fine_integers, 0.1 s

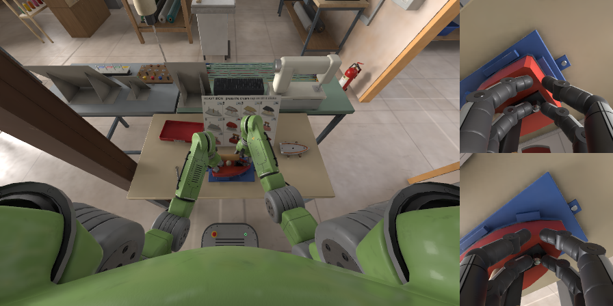R 471 -72 89, -10 6 -99, -55 -84 0, 9, tips 18 -13 146, 18 12 146, -18 13 147, -18 -13 147. L 438 82 89, 9 -6 -99, 55 84 0, 9, tips 18 13 147, 18 -12 146, -18 -13 147, -18 13 147. Base. Head 0 60. Camera 99 0 812, 50 0 -87, 0 -100 0
47082,-7207,8949,-29751,8900,1727,874,1842,-1310,14649,1842,1164,14644,-1842,1342,14678,-1842,-1277,14684,43821,8227,8905,8698,29051,-482,915,1842,1309,14650,1842,-1205,14603,-1842,-1256,14652,-1842,1307,14652,0,0,0,7,10494

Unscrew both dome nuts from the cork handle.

46667,-7556,9037,-27783,13479,1625,1423,1842,-1518,14661,1842,1509,14667,-1842,1540,14700,-1842,-1650,14644,44254,8617,9039,13206,27385,-769,1478,1842,1532,14700,1842,-1549,14663,-1842,-1665,14678,-1842,1632,14668,-18,-20,-2,11,10471
